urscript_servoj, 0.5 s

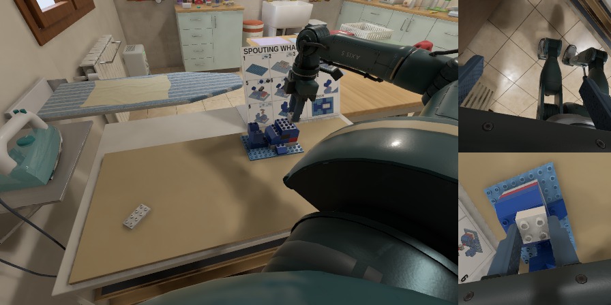R joints 65 96 -65 89 -87 91 -57, 336 -594 961, 1 0 -100, -77 64 0, 31. L joints -6 121 33 125 -50 91 -133, 301 282 1125, 0 0 -100, 0 -100 0, 110. Torso joints 374. Base. Head -45 43. Camera 88 -59 1308, 52 -52 -68, -71 -71 0
servoj([1.1425, 1.6823, -1.1291, 1.5527, -1.5206, 1.5797, -0.9960]) # right
rq_move(184) # right
servoj([-0.0995, 2.1114, 0.5803, 2.1887, -0.8763, 1.5874, -2.3281]) # left
rq_move(0) # left
set_torso([0.374])
set_base([0.000, 0.000, 0.0000])
set_head([-0.7868, 0.7433])

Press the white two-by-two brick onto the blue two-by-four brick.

servoj([1.1335, 1.6000, -1.1161, 1.5053, -1.5578, 1.5785, -1.0975]) # right
rq_move(210) # right
set_base([0.000, 0.000, 0.0001])
